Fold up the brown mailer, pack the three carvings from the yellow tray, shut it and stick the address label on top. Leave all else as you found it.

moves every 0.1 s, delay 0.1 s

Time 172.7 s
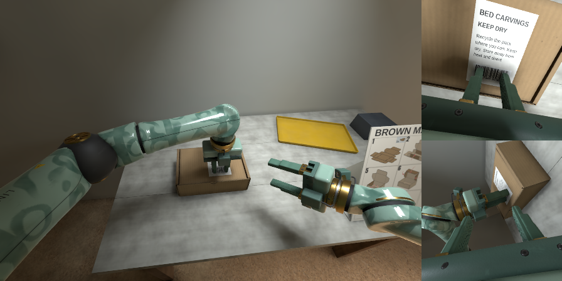C546 R541598308427534559526594479066e636568229 L511622326500600500599500511029e445563293 E494546

L500503500
L500504500
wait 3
L500503500
L500495500
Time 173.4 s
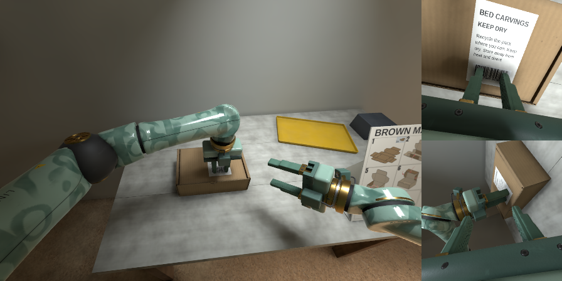C546 R541598308427534559526594479066e636568230 L511622326500600501599500511029e446563293 E494546

L500487503
L498485512
L497490519
L497498520
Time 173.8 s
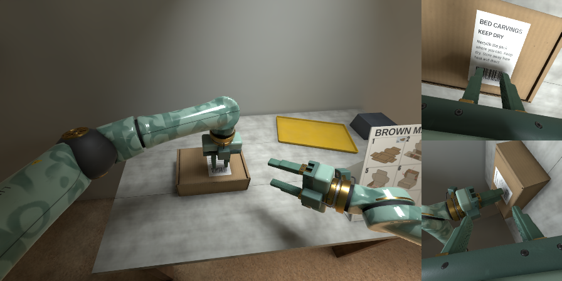C546 R541598308427534559526594479066e636568229 L510617330500600500599500511029e446560294 E494546

L498504516
L499508509
L500509503
L500510500
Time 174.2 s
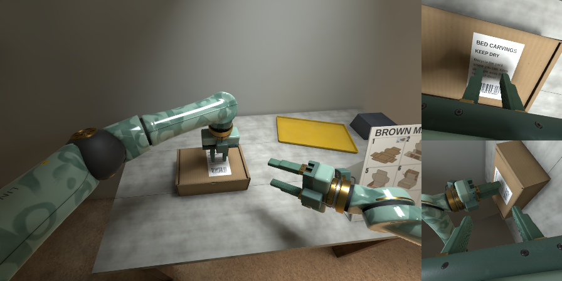C546 R541598308427534559526594479066e636568229 L510619336500600500599500511029e450560293 E494546

L499510499
L500506499
hold
hold
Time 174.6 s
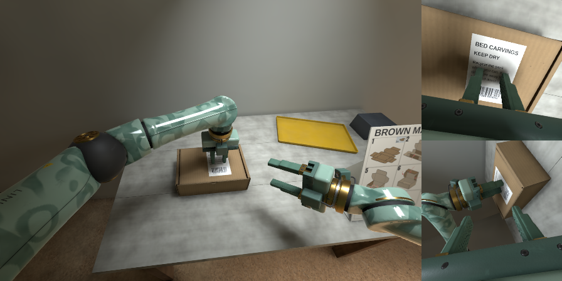C546 R541598308427534559526594479066e636568230 L510621336500600501599499511029e450562293 E494546

L500491499
L499477499499500500503
L492466497
L483463493500500500507
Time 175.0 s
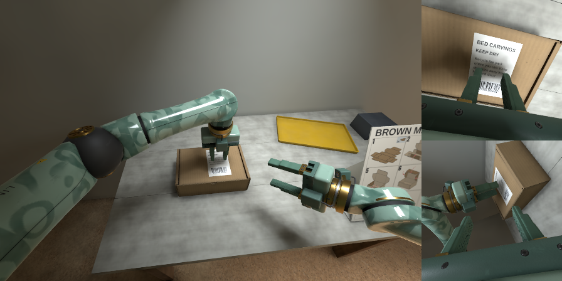C546 R541598308427534559526594479066e636568229 L509615335500600500599499511032e449559293 E494546

L469470487
L456480483499500500507
L450486480
L449487479499500500508
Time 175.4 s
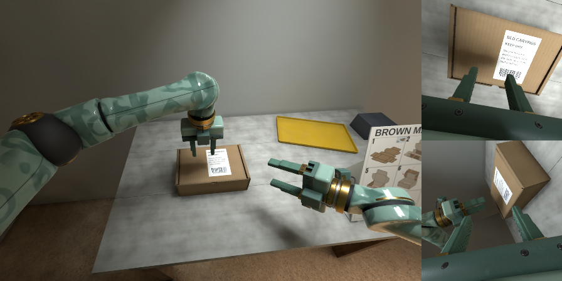C546 R541598308427534559526594479066e636568229 L494604330501600501599499511046e433553295 E494546

L449487479
L449487479499500501507
L449487479
L450488480499500501505e456494476
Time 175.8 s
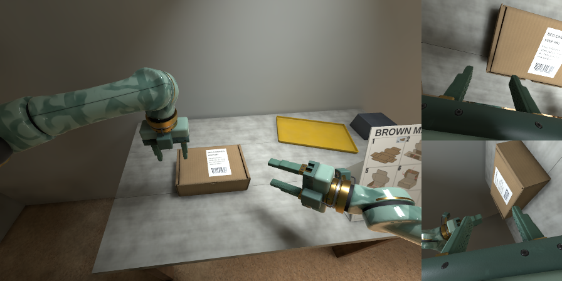C546 R541598308427534559526594479066e636568229 L472598321501600501599499511061e409548289 E494546

L457489482
L467492486
L482495492
L494498497
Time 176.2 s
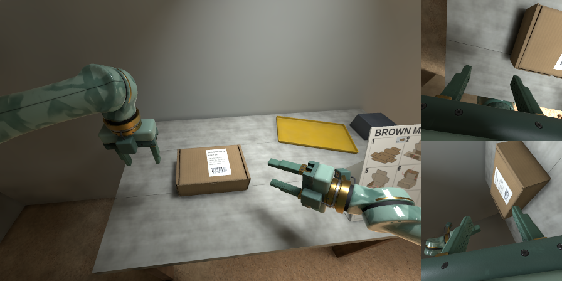C546 R541598308427534559526594479066e636568229 L456594314500600501599500511066e393546279 E494546

hold
hold
hold
hold
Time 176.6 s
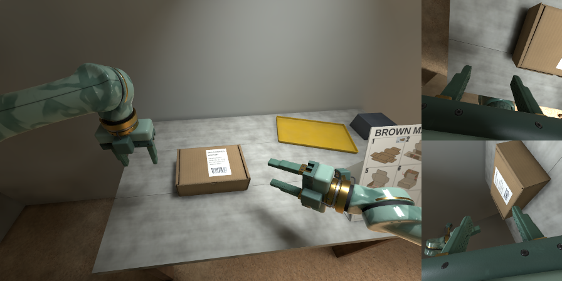C546 R541598308427534559526594479066e636568229 L455594314500600500599500511066e392546278 E494546

hold
hold
hold
hold
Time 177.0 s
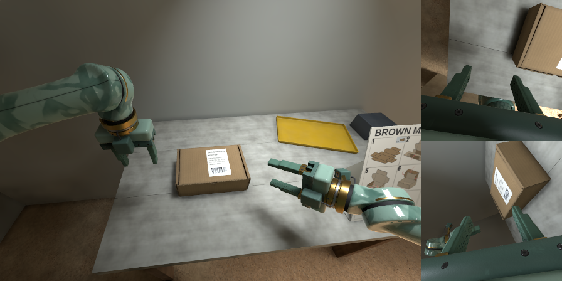C546 R541598308427534559526594479066e636568229 L455594314500600500599500511066e392546278 E494546

hold
hold
hold
hold
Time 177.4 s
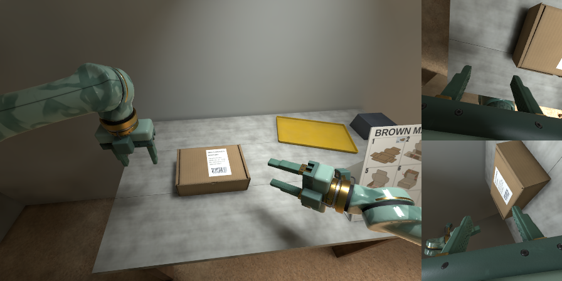C546 R541598308427534559526594479066e636568229 L455594314500600500599500511066e392546278 E494546

done
